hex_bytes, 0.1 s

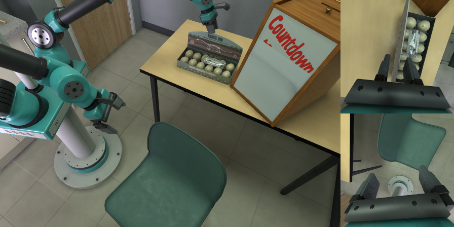R -186 585 403, 46 89 5, -15 13 -98, 94. L 235 679 1058, 39 90 -20, -47 1 -88, 33. Camera 1629, 0 81 58, 100 0 0

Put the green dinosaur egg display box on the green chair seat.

80080080080080080000080880F8B5800800800A61
